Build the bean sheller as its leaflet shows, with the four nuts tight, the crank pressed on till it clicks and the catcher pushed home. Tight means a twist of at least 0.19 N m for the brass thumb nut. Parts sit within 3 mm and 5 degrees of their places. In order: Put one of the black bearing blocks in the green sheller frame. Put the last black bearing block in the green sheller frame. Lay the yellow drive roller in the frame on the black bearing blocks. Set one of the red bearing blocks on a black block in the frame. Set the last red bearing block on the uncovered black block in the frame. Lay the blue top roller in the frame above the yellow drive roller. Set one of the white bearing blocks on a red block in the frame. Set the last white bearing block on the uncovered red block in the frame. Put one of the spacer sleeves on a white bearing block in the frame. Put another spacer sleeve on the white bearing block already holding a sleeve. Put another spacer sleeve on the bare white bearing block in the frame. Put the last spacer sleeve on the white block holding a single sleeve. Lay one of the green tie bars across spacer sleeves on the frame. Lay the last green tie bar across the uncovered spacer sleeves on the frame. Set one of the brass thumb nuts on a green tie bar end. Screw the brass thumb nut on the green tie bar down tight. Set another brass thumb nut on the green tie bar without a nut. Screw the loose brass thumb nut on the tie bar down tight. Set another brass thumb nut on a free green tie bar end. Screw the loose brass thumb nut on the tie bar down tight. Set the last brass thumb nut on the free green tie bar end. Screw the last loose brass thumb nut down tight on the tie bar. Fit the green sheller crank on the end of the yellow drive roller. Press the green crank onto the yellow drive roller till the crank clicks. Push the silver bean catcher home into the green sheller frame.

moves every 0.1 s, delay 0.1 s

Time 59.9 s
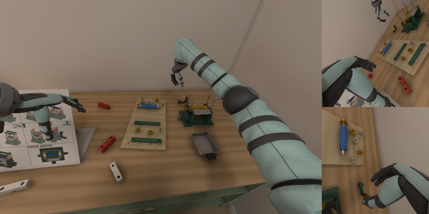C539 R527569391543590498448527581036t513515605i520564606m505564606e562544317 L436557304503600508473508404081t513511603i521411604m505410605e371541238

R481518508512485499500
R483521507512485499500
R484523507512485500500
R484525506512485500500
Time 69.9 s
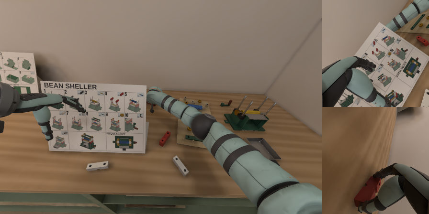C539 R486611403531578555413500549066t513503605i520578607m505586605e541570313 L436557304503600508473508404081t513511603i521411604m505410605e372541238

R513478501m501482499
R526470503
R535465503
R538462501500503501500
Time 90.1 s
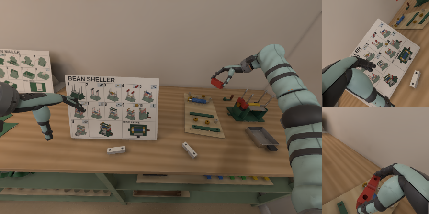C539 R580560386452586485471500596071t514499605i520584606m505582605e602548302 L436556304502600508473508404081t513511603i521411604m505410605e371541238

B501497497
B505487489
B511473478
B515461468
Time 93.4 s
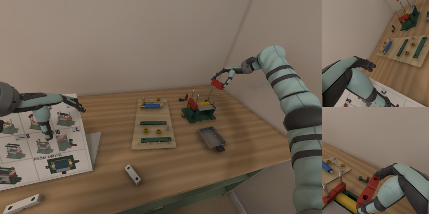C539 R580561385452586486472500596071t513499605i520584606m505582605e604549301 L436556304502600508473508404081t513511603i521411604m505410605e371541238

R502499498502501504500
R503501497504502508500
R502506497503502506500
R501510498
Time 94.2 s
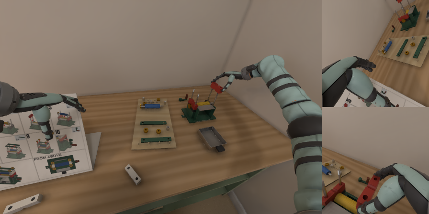C539 R581566385445583490474495597071t513499605i520584606m505582605e607554297 L436556304502600508473508404081t513511603i521411604m505410605e371541238

hold
hold
R500500498
R499503498
R499504498
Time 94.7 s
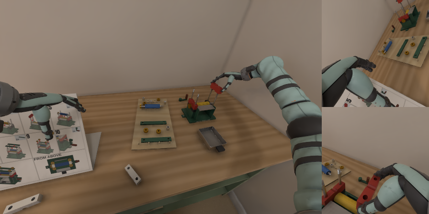C539 R581567385445583490474495597071t513499605i520584606m505582605e607554298 L436556304502600508473508404081t513511603i521411604m505410605e371541238

R500505498
R500505498
R499504498
R499502499
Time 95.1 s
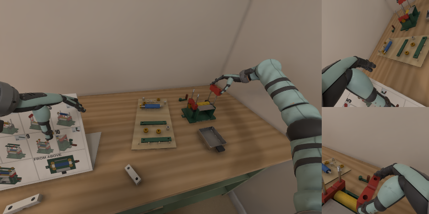C539 R581570385445583490474495597071t513499605i520584606m505582605e608556297 L436556304502600508473508404081t513511603i521411604m505410605e371541238

hold
hold
Rt499521500
R500500499
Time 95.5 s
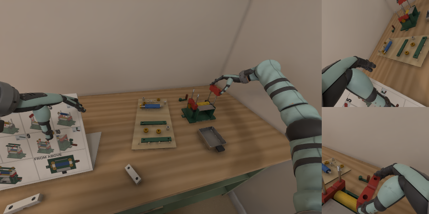C539 R581570385445583490474495596071t513499605i520584606m505582605e608556297 L436556304503600508473508404081t513511603i521411604m505410605e371541239

R500496498
R500494498499500501500
R500496498
R500499499
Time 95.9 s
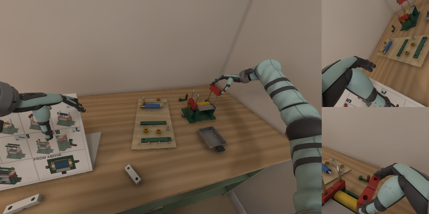C539 R581569385444582489474495597071t513499605i520584606m505582605e607556297 L436556304502600508473508404081t513511603i521411604m505410605e371541238

hold
R499499499
hold
R499498498
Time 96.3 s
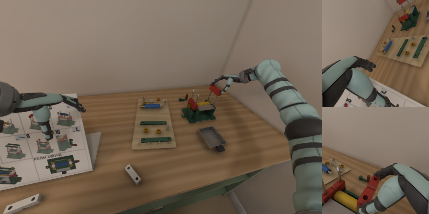C539 R581570385444582489474496597071t513499605i520584606m505582605e607556298 L436556304502600508473508404081t513511603i521411604m505410605e371541238

hold
R499498497
hold
R500498498
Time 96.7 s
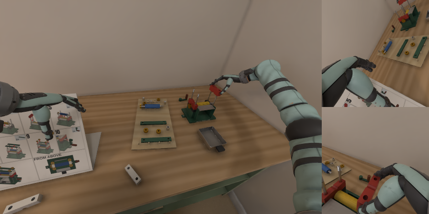C539 R581570385444582489474496597071t512499605i520584606m505582605e607556297 L436556304502600508473508404081t513511603i521411604m505410605e371541238

R500499499
hold
R499499499
hold
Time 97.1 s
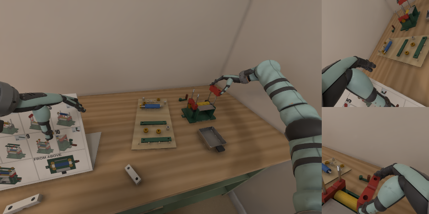C539 R581570385444582489474496597071t512499605i520584606m505582605e607556297 L436556304502600508473508404081t513511603i521411604m505410605e371541238

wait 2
R500510498501500499500
R500523498501500498500
R500529498500500498500
R500528498500500498500
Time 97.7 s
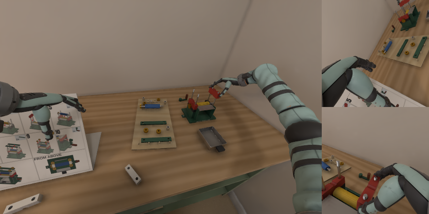C539 R581576385445583490474495597071t512499605i520584606m505582605e608559296 L436556304503600508473508404081t513511603i521411604m505410605e371541238

R500523499
R500517499
R500512498500500502500
R500509498500500503500
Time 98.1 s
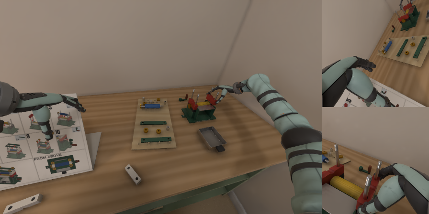C539 R581587385447584489474496597071t513499605i520584606m505582605e608564295 L436556304503600508473508404081t513511603i521411604m505410605e371541238

R500505498
hold
hold
Rt500510501i499496501m500493500
Rt501500500i500499500m500499500
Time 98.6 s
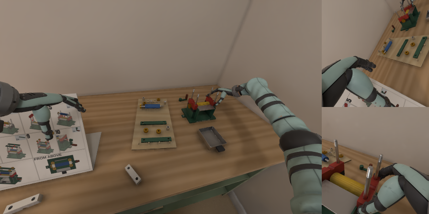C539 R581590385444582489474495597073t513498604i520584606m505582605e608566295 L436556304502600508473508404081t513511603i521411604m505410605e371541238

Rt500499500i500501500m500501500
Rt500499500i500501500m500502500
Rt500499500i500501499m500502500
Rt500498500m500503500
Rt500493499i500502499m500505500
Ri500504499
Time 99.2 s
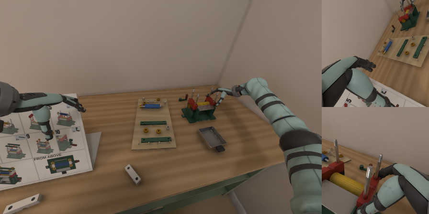C539 R581590385444582489474495597077t513495604i520585606m506586605e608566295 L436556304502600508473508404081t513511603i521411604m505410605e371541238

Ri500505498
Ri500505498
Ri500503499
Ri500502499
R502494499
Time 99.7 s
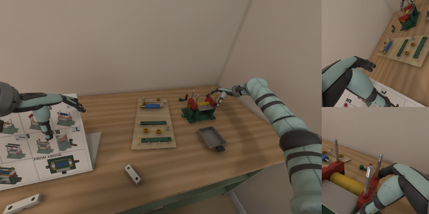C539 R581590385444582489474495597080t513489603i520587605m506589605e608566295 L436556304502600508473508404081t513511603i521411604m505410605e371541238

R507486500
R509476501
R508468500
R505462499
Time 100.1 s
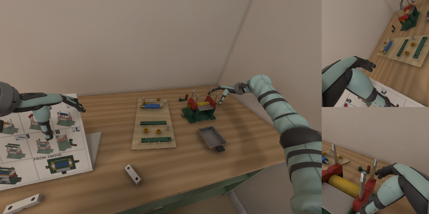C539 R584585385444582489474495596080t513489603i520589604m506589605e607563296 L436556304502600508473508404081t513511603i521411604m505410605e371541238

R502459499
R500461499
R499467498
R499477498
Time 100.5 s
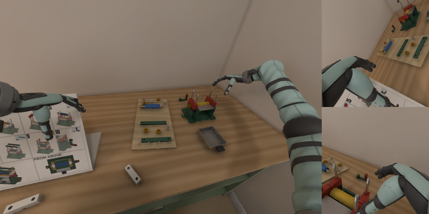C539 R585568386444582489474495596080t513489603i520589604m506589605e606555299 L436556304502600508473508404081t513511603i521411604m505410605e371541238

hold
hold
hold
hold
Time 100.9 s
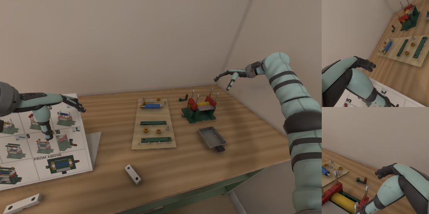C539 R585563386444582489474495597080t513489603i520589604m506589605e605552300 L436556304502600508473508404081t513511603i521411604m505410605e371541238

R482498499500501497500t500505501i500490501m500495500
R464498500501502495500t500511501i500485501m500489500
R452499500501503493500t499512501i500485501m500488500
R446499501501503492500t499513500i500488500m500488500
